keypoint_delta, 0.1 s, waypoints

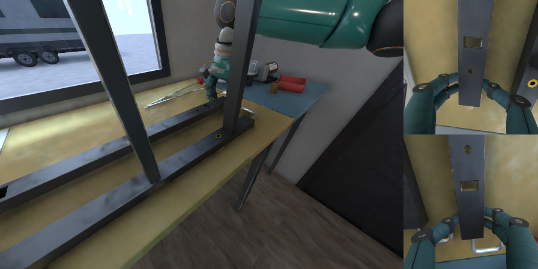R 63 215 431, -1 99 10, -64 -8 76, 35, tips 0 -26 145, 12 27 146, -12 27 146. L -546 212 -87, -10 99 2, 65 8 -76, 35, tips 0 26 145, 12 -26 146, -12 -26 146. Base. Head -40 40. Camera 253, 0 64 77, 100 0 0

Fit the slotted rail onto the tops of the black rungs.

R500446497493499509512502486t500534484i500472490m500472490 L503446495490498513508501490t500466484i500527490m500528490 B500500500 E502501
